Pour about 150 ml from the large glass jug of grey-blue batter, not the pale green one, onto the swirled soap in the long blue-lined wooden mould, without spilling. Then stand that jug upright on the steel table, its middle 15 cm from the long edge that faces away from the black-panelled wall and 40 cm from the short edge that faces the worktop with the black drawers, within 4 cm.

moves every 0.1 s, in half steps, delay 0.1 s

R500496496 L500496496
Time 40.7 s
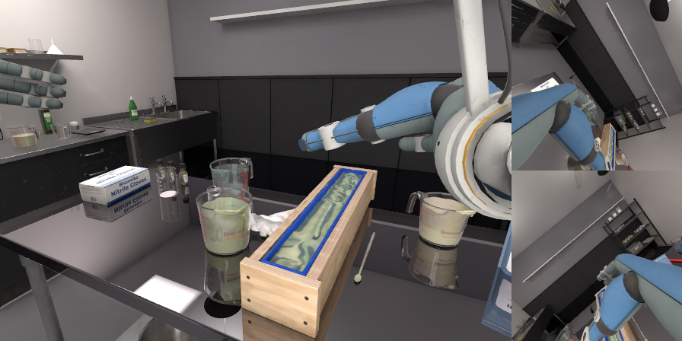C519 R539521354455526585586489549154t526483696i537667699m507668700r478668694e558421228 L375500408599513490494472404154t526517696i537333699m507332700r478331694e301392333

L500496498
R505494492 L504498498502502502500
R516486481 L510502503508504505500
R529478469 L519506510515506510500
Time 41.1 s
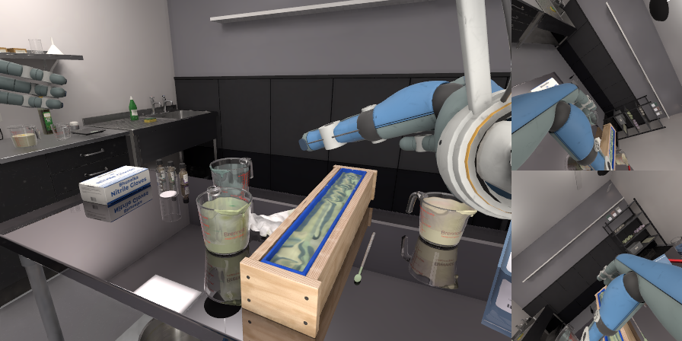C519 R539521353455527585586489549154t526483696i537667699m507668700r478668694e558421228 L376500408598514489493473404154t526517696i537333699m507332700r478331694e301392333

R549466452 L529510517521508512500
R562458440 L538512522527512517500
R573450429 L544516522530514519500
R578446423e498470401 L546518525534514521500
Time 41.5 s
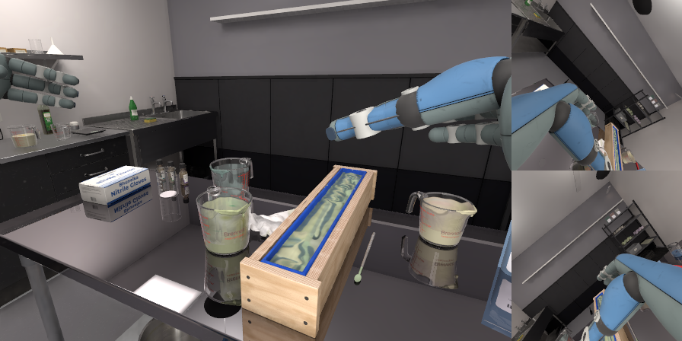C519 R548515345455527585586489549154t526483696i537667698m507668700r478668694e559417216 L381503411596523485488485402154t526517696i537333699m507332700r478331694e305394336

R580444423 L548520527534514521500
R580444423 L548520527534512523500
R578446425 L546520527534512523500
R575448427e480474436 L546520527534512521500
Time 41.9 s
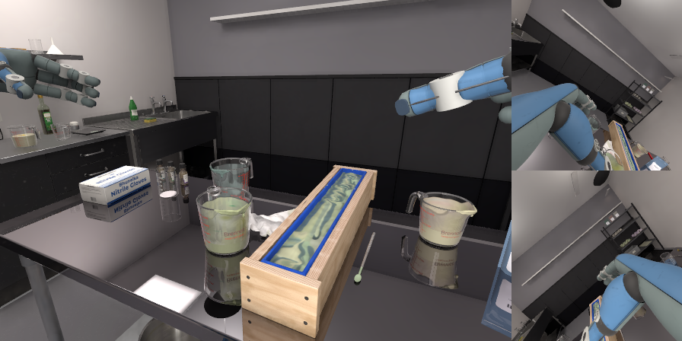C519 R563506331454527585586490550154t526483696i537667698m507668700r478668694e558411196 L390508416590540482479504402154t526517696i537333698m507332700r478331694e313397341

R567452434e472462479 L548518527536514522500
R556458445e468456515 L546520527534514521500
R538468463e475462534 L546520527534512521500
R520480478e484476539 L544524526534512521500
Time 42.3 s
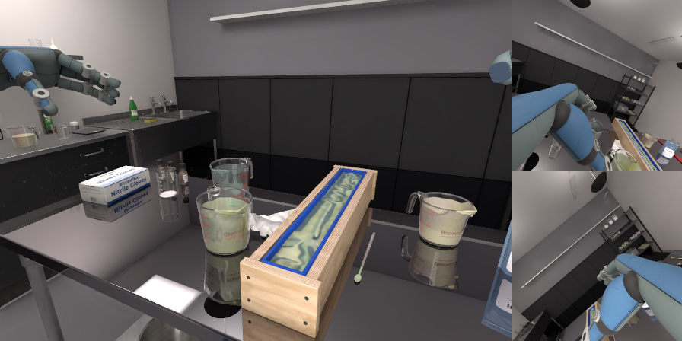C519 R575498320455527585586490549154t526483696i537667698m507668700r478668694e552404188 L398513421582555484467522408154t527517696i537333698m507332700r478331694e322399345

R507488491e495490534 L546522525534512521500
Re502500524 L546522525536514522500
L546520523536514522500
R496496498 L546520523534514521500
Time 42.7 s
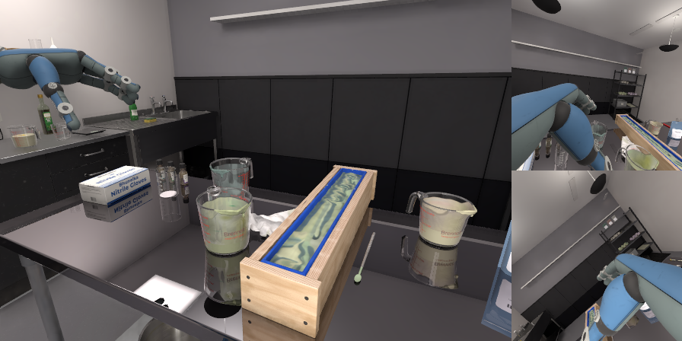C519 R577496318455527585586489549154t526483696i537667698m507668700r478668694e549399191 L407518427572569490454535418154t527517696i537333698m507332700r478331694e332401347

L546520523534514521500
L546522523534514521500
L546524523536512522500
L546522523534512519500
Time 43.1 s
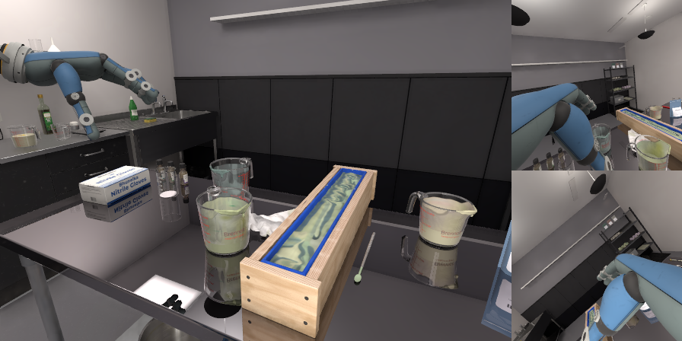C519 R578496318455526585586489549154t526483696i537667698m507668700r478668694e549399192 L415523432561579499441544432154t527517696i537333698m507332700r478331694e342403349

L546524523534514519500
L544522522534514521500
L544526520536514522500
L546524521536514522500
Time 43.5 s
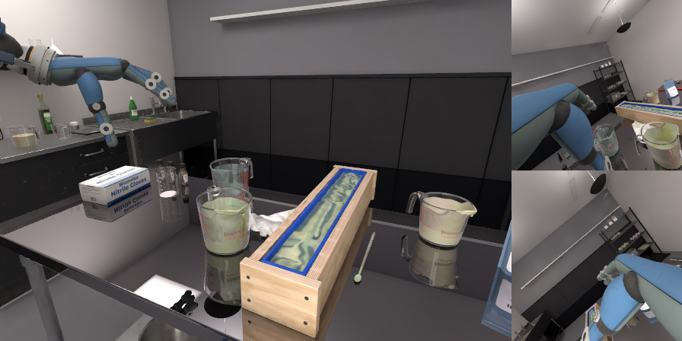C519 R577496318455526585586489549154t526483696i537667698m507668700r478668694e549399192 L424529437550586512429548449154t527517696i537333698m507332700r478331694e353406349

L544526520536514522500
L546524523534514519500
L544524520534514519500
L544526520534514519500
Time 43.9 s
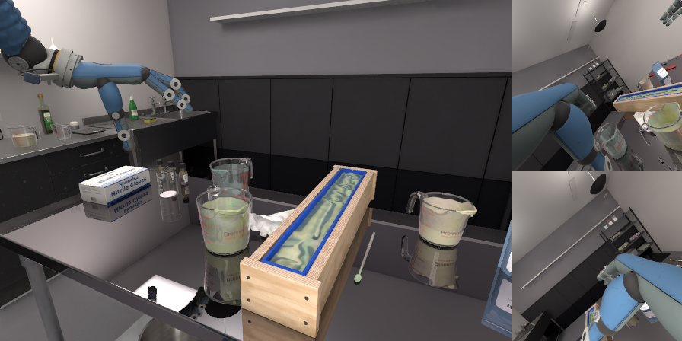C519 R578496318455526585586489549154t526483696i537667698m507668700r478668694e549399192 L432534443540588526418547467154t527517696i537333698m507332700r478331694e364410349

L544528520536514522500
L544528520536514522500
L546526521536516522500
L544526520534516521500
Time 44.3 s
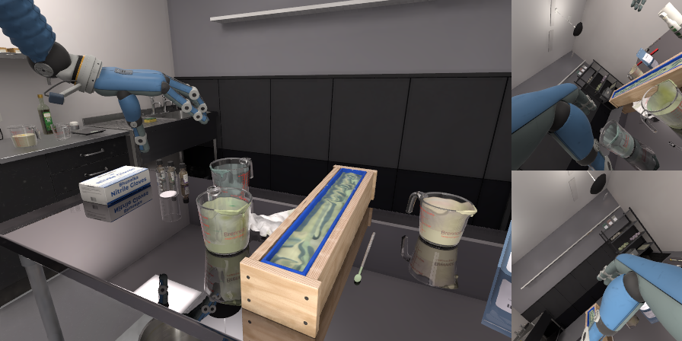C519 R577496318455526585586489549154t526483696i537667698m507668700r478668694e549399192 L441539448531585542410540485154t527517696i537333698m507332700r478331694e375415348

L542528522534514519500
L542530522536514520500
L542530522536514520500
L542530522536514522500
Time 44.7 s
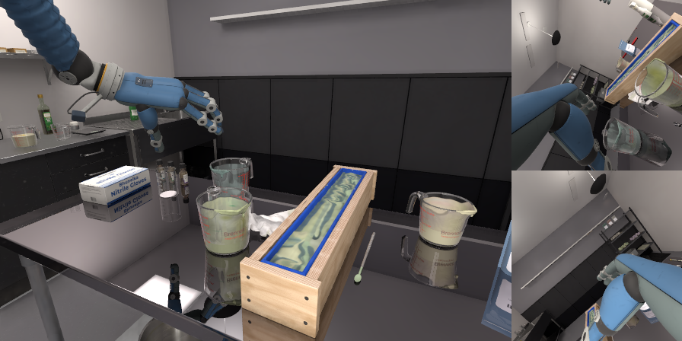C519 R577496318455526585586489549154t526483696i537667698m507668700r478668694e549399192 L449545453525579556404529503154t527517696i537333698m507332700r478331694e386421346

L546532525532514519500
L552536527529512517500
L557544534523508512500
L565552538515506508500
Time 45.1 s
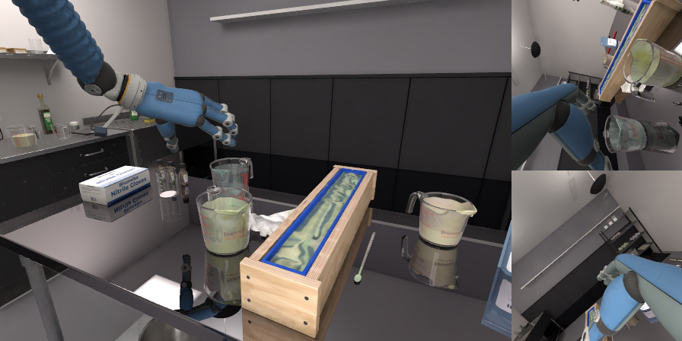C519 R578496318455527585586489549154t526483696i537667698m507668700r478668694e549399192 L459551459522570568402515515154t527517696i537333698m507332700r478331694e395431345

L563554538
L557548536506500499500
L540534526504500496500
L523518514
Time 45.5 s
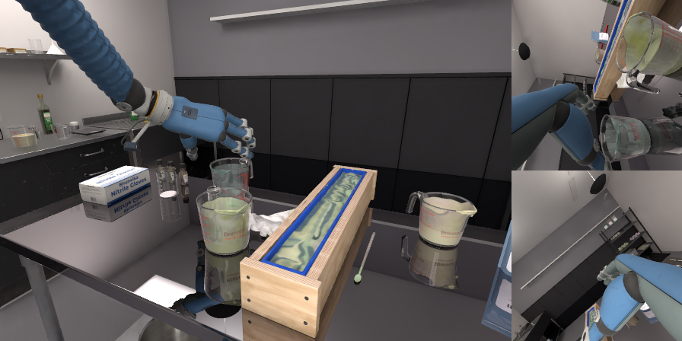C519 R578496318455527585586489549154t526483696i537667698m507668700r478668694e549399192 L471561466520568571402511518154t527517696i537333698m507332700r478331694e399446347

L505504507
hold
hold
hold
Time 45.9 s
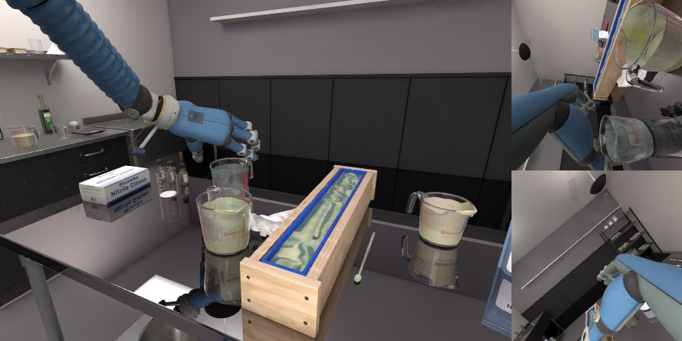C519 R577496318455526585586489549154t526483696i537667698m507668700r478668694e549399191 L473563468521567571402512518154t527517696i537333698m507332700r478331694e399451349

hold
hold
hold
R492492497
hold
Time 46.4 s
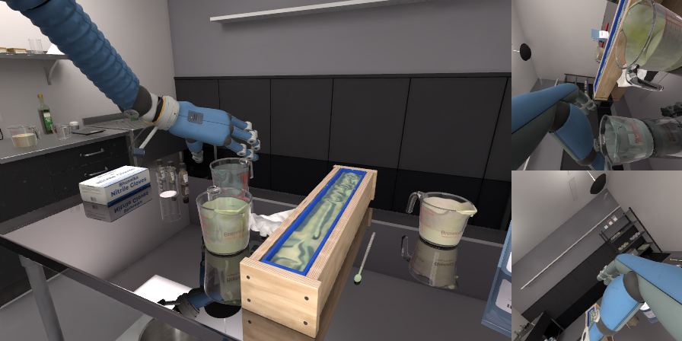C519 R578496318455526585586489549154t526483696i537667698m507668700r478668694e549399191 L473563468522566572402512518154t527517696i537333698m507332700r478331694e399451349

hold
hold
hold
L498502496
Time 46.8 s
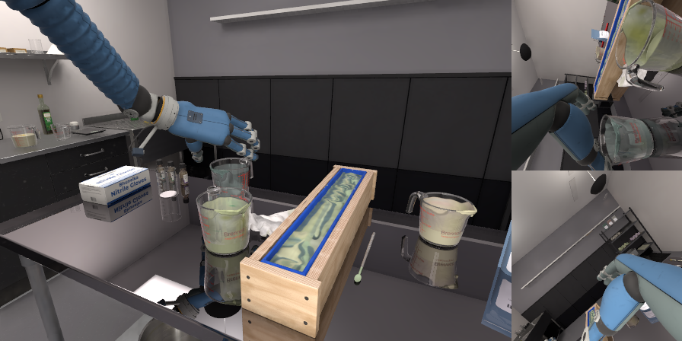C519 R577496318455526585586489549154t526483696i537667698m507668700r478668694e548398191 L473563468522566572402512518154t527517696i537333698m507332700r478331694e399451349

R496494498 L498510496
L499528494
L496546496
L498558500
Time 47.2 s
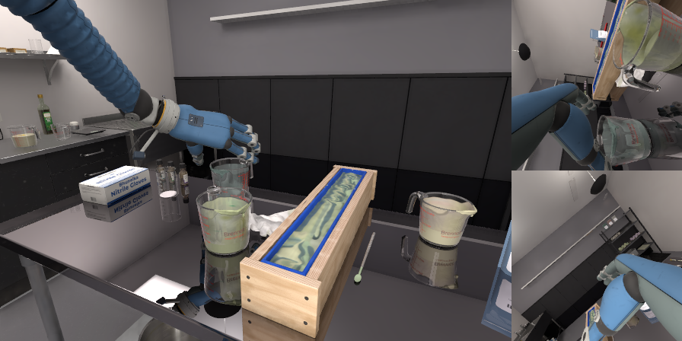C519 R577496318455526585586489549154t526483696i537667698m507668700r478668694e548398191 L473567468521567571402512518154t527517696i537333698m507332700r478331694e399453349

L498562504
L501556508
L501550512
L501548514
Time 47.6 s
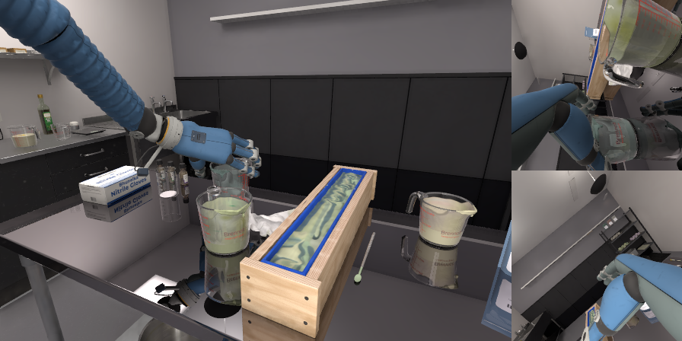C519 R577496318455527585586489549154t526483696i537667698m507668700r478668694e548398191 L474578469521567571402512518154t527517696i537333698m507332700r478331694e398464352

L500546516
L501542514
L501534512
L499522506
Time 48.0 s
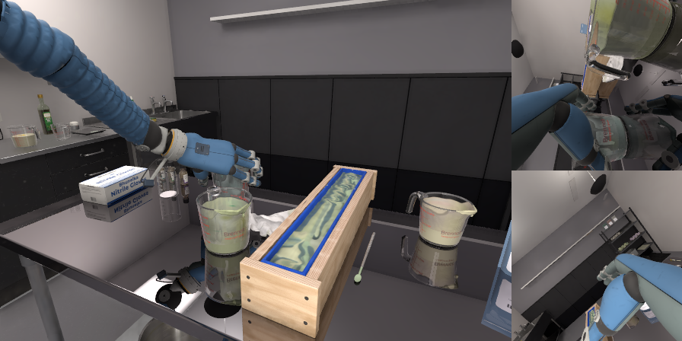C519 R577496318455527585586489549154t526483696i537667698m507668700r478668694e548398191 L475587473521567571402511518154t527517696i537333698m507332700r478331694e395477354

L498512500
hold
hold
L494496495
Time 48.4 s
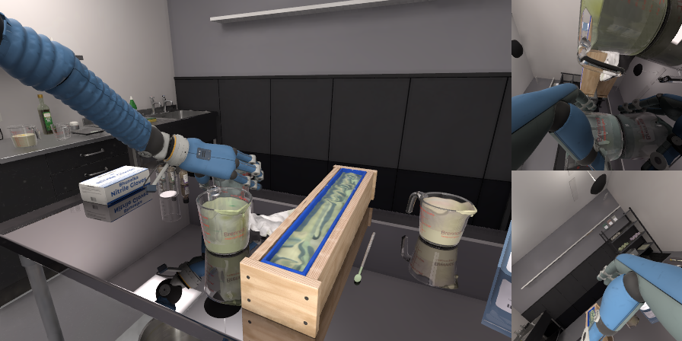C519 R577496318455526585586489549154t526483696i537667698m507668700r478668694e548398191 L475590474521567571402512518154t527517696i537333698m507332700r478331694e394483354

hold
hold
Lt500496501i500504501m500504500r500504500
Lm500505500r500505500
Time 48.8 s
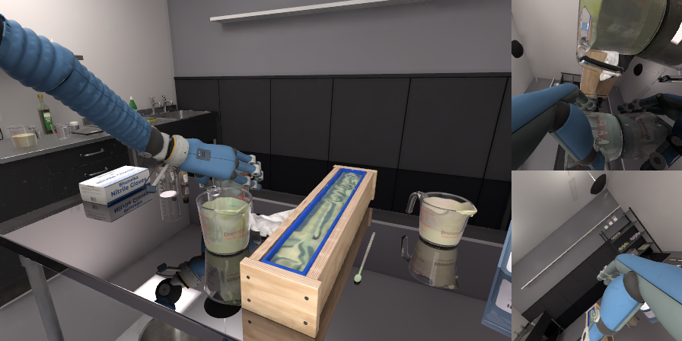C519 R577496318455526585586489549154t526483696i537667698m507668700r478668694e548398191 L475590474522566572402512518154t527517696i537333699m507332700r478331694e394483354

L495494493i500505501m500505500r500505500
Lt500492501i500506500m500505500r500505500
Lm500505500r500505500
Li500504500m500505500r500505500
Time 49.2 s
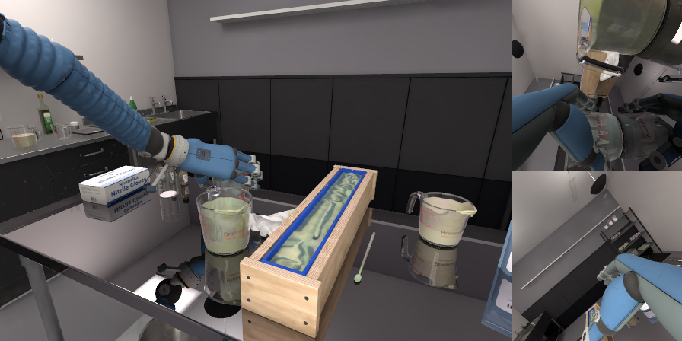C519 R577496318455526585586489549154t526483696i537667698m507668700r478668694e548398191 L475590474522566572402512518143t527509698i537342700m507339699r478339694e394483354

Lt499496500i500505500m500505500r500505500
Li500505500m500505500r500505500
Lt500497500i500505500m500505500r500505500
Lt500497500i500505500m500505500r500505500
